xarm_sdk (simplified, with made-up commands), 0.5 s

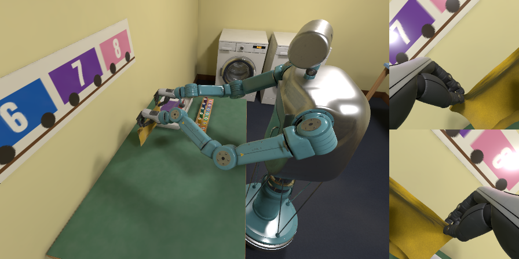R 759 -104 196, 57 0 -82, 82 -1 57, 0, tips 15 35 125, 21 49 125, 4 51 125. L 761 91 197, 57 -1 -82, -82 1 -57, 0, tips 15 -39 125, 23 -50 125, 5 -49 126. Base. Camera 340 758 818, 17 -73 -66, -97 -23 1
right.set_servo_cartesian([758.7, -103.6, 195.6, 145.3, 0.1, 89.6])
right.set_gripper_position(0)
right.move_thumb(14.9, 35.2, 124.7)
right.move_index(21.1, 48.7, 125.1)
right.move_middle(3.7, 50.6, 124.8)
left.set_servo_cartesian([760.6, 90.6, 197.5, -145.0, -0.2, -90.7])
left.set_gripper_position(0)
left.move_thumb(14.9, -39.0, 125.4)
left.move_index(23.0, -49.8, 125.5)
left.move_middle(4.8, -49.3, 125.6)
base.move(0.0, 0.0, 0.0)

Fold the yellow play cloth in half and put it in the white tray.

right.set_servo_cartesian([758.5, -103.4, 195.4, 145.3, 0.1, 89.6])
right.move_thumb(15.9, 50.7, 119.7)
right.move_index(19.9, 40.6, 121.5)
right.move_middle(4.1, 46.6, 122.8)
left.set_servo_cartesian([760.7, 91.0, 197.4, -145.0, -0.2, -90.7])
left.move_thumb(16.7, -56.9, 118.9)
left.move_index(20.2, -38.7, 120.4)
left.move_middle(4.9, -44.6, 123.4)
base.move(30.8, -142.1, 0.2)
